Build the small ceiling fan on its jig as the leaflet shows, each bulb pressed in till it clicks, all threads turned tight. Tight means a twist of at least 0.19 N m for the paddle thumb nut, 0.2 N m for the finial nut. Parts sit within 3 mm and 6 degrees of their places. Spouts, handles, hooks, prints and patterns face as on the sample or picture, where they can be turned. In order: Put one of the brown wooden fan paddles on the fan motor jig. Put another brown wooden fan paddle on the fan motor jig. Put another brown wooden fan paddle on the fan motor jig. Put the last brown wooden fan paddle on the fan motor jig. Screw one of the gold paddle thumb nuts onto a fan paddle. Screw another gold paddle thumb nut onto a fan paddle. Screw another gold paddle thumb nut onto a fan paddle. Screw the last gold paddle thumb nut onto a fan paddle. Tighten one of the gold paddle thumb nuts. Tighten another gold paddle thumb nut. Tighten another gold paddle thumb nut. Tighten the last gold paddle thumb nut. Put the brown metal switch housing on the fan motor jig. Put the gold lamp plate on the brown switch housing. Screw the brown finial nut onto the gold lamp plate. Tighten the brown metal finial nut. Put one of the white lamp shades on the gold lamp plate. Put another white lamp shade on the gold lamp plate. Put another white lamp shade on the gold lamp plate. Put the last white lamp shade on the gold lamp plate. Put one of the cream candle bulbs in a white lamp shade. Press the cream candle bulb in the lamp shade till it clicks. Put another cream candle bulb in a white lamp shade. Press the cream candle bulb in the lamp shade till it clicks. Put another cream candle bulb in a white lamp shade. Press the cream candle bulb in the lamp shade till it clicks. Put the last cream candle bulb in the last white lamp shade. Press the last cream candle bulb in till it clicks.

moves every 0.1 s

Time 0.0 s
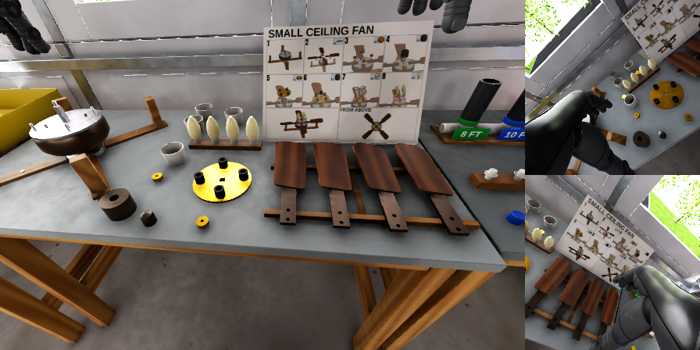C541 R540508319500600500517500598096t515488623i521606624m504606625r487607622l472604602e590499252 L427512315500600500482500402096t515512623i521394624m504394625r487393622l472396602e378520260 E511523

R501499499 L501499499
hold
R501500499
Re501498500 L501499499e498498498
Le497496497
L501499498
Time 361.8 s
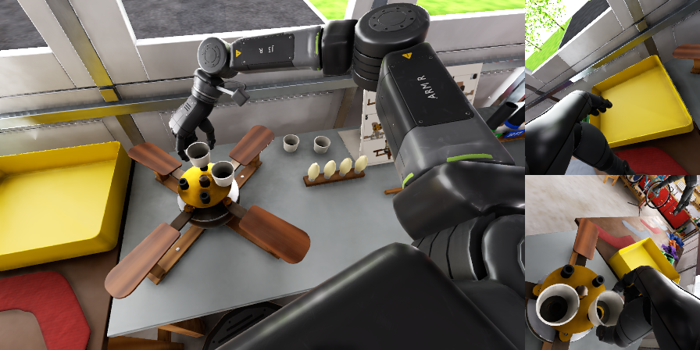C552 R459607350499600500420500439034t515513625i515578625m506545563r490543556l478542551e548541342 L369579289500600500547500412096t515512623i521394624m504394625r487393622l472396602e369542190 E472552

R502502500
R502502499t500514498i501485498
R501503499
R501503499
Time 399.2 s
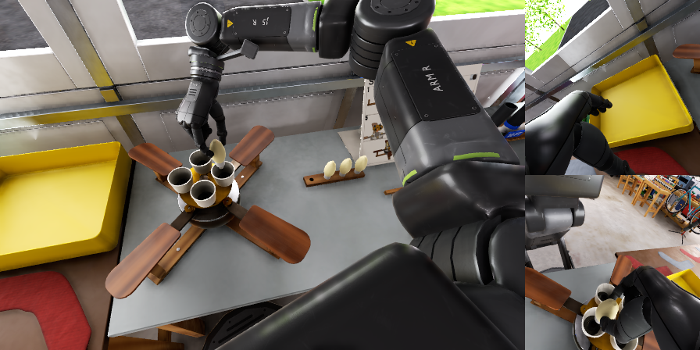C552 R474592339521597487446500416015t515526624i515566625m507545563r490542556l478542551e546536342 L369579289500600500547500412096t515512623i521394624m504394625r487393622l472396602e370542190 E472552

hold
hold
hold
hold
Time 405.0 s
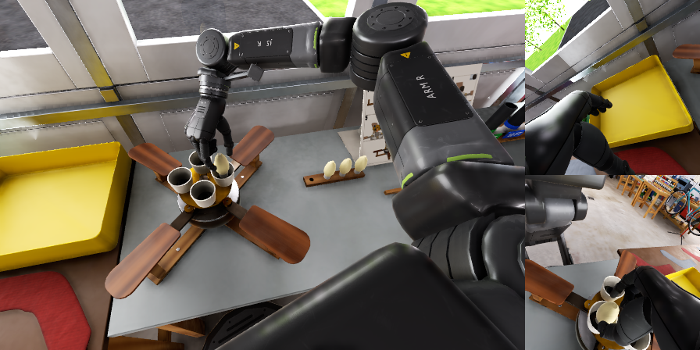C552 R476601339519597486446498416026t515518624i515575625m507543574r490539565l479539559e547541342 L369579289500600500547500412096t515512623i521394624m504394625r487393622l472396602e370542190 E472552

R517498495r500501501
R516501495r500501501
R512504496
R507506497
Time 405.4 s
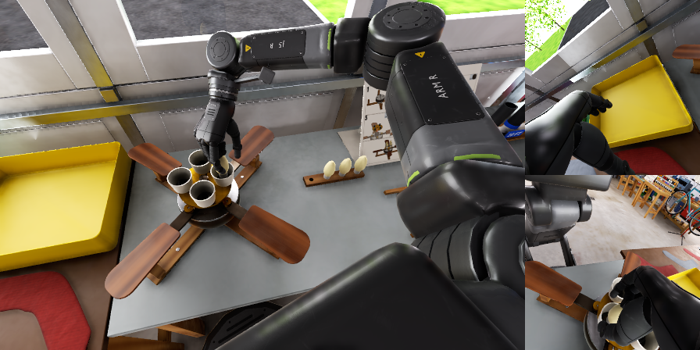C552 R481602338519597486446498416026t515518624i515575625m507543574r490540566l478539560e552541342 L369579289500600500547500412096t515512623i521394624m504394625r487393622l472396602e369542190 E472552

R504504499
hold
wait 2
R501500499
R501502499
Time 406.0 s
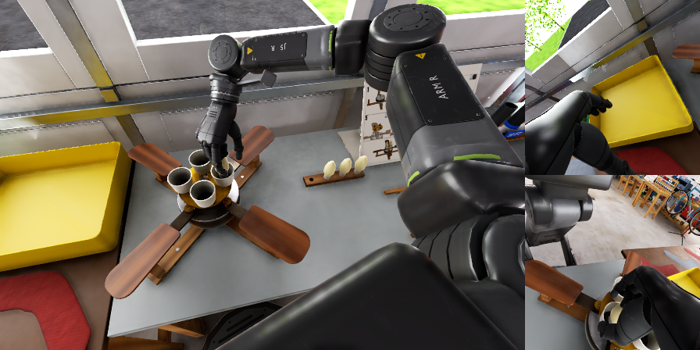C552 R481603338519597486446498416026t515518624i515575625m507543574r490540566l478539560e553541342 L369579289500600500547500412096t515512623i521394624m504394625r487393622l472396602e369542190 E472552

R501505499
R502506500
R502508500
R502510500m499501501
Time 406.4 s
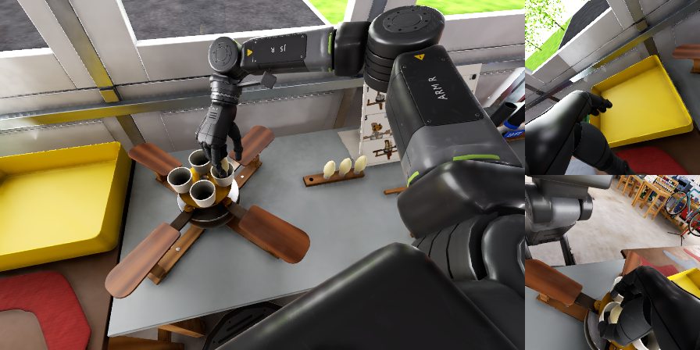C552 R481604338518597486446498416026t515518624i515575625m507543573r490540565l478539560e553542343 L369579289500600500547500412096t515512623i521394624m504394625r487393622l472396602e369542190 E472552

R503512500m499501502
R503514501
R503516501
R504517501m500502504r500500503
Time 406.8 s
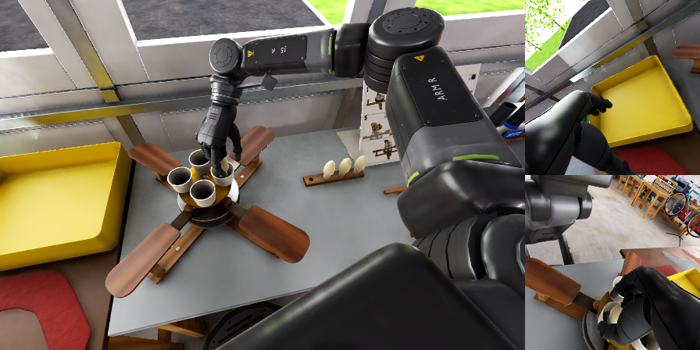C552 R480605338516598487446497416026t515518624i515575625m506543571r490541563l478539560e553542343 L369579289500600500547500412096t515512623i521394624m504394625r487393622l472396602e369542191 E472552

R504519501r500500504
R504521501
R500500502500500500500m499502506
Rr500500506
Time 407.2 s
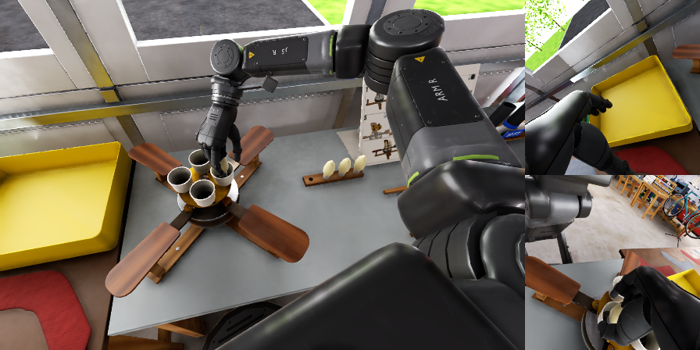C552 R480605339514598488446497416026t515518624i515575625m506543572r490541564l478539560e554543343 L369579290500600500547500412096t515512623i521394624m504394625r487393622l472396602e369542191 E472552

Rm499502506r500499505
Rm500501504r500499501
Rr500499500
R500503500499500498500r500500499
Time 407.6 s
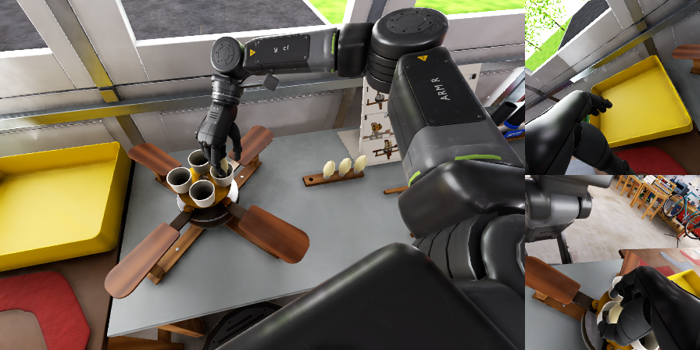C552 R480604338514598487446497416026t515518624i515575625m506544575r490540568l478539560e554542342 L369579289500600500547500412096t515512623i521394624m504394625r487393622l472396602e369542190 E472552

R500501501r500500499
R500498501r500500499
R500494501m500501502r500500499
R499491500
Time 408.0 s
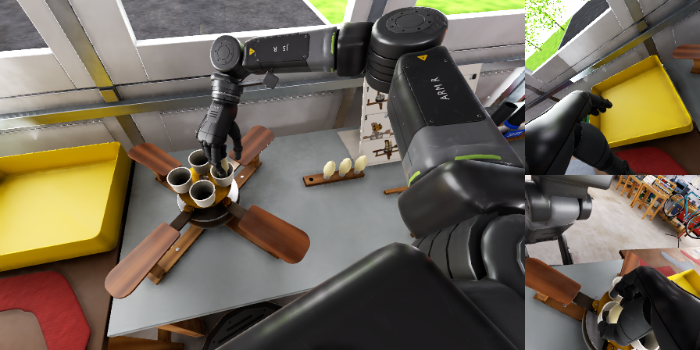C552 R481603338515598486446497416027t515518624i515575625m506544577r490540567l478539560e554542342 L369579289500600500547500412096t515512623i521394624m504394625r487393622l472396602e369542190 E472552

R499492500
R501495499m500500498
hold
hold
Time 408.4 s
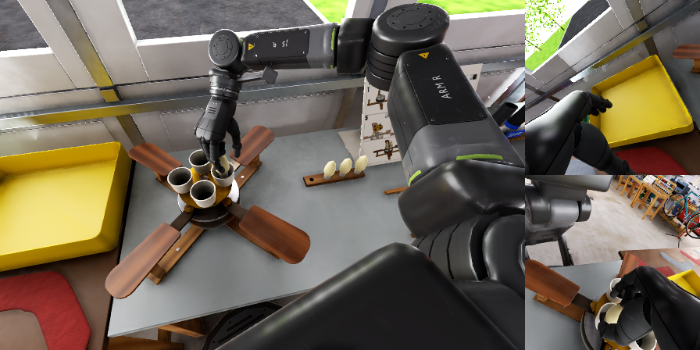C552 R480601338516598486446497416027t515518624i515575625m506544576r490540566l478539560e554541342 L369579289500600500547500412096t515512623i521394624m504394625r487393622l472396602e369542190 E472552

Rm500499498
R502498500t500498500i500502500m500499499
R507493502
R516488506t500498500i500502500
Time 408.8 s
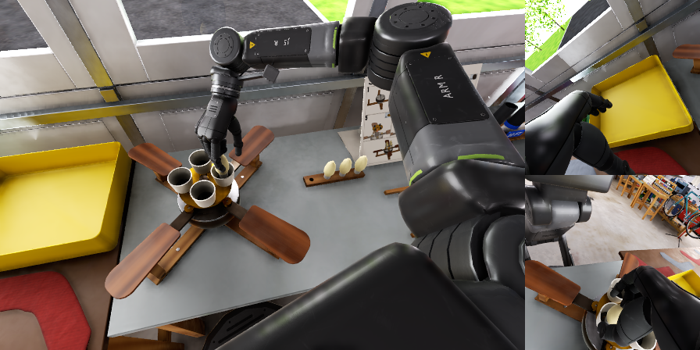C552 R482600339516598486446497416029t515517624i515577625m506544575r490540566l478539560e555541342 L369579289500600500547500412096t515512623i521394624m504394625r487393622l472396602e369542190 E472552

R532494512
R547505518
R556516521500500499500
R558519522500500498500
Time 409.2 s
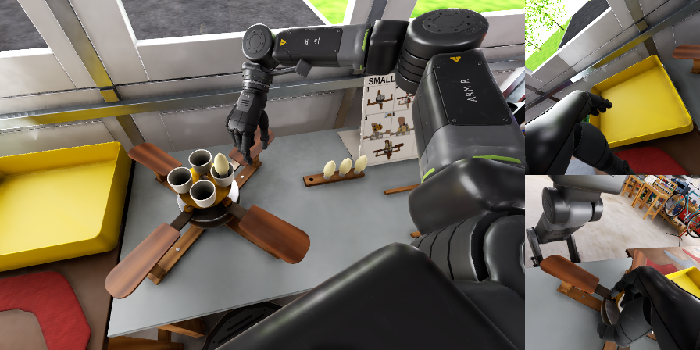C552 R499602346516598486446497416029t515516624i515577625m506544575r490540566l478539560e566542340 L369579289500600500547500412096t515512623i521394624m504394625r487393622l472396602e369542190 E472552

R556521522
R555520522e528506491
R555521522500500498500
R555520522
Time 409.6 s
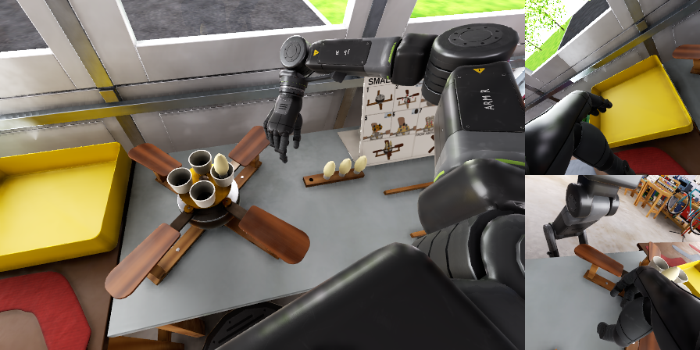C552 R521611355518597486445498416029t515516624i515577625m506544575r490540566l478539560e577545337 L369580289500600500547500412096t515512623i521394624m504394625r487393622l472396602e369542190 E472552

R556522521
R555521521501500499500
R553522520501500498500
R550522520
